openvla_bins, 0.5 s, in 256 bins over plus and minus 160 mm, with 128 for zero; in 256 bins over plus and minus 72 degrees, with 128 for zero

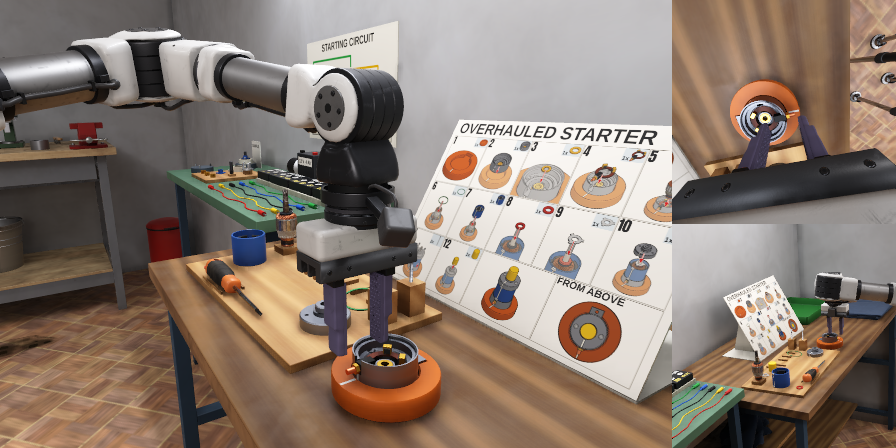R 23 112 471, 2 97 24, -85 14 -50, 39. Camera 298, -2 -97 -25

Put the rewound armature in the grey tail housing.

104 84 208 128 130 129 144
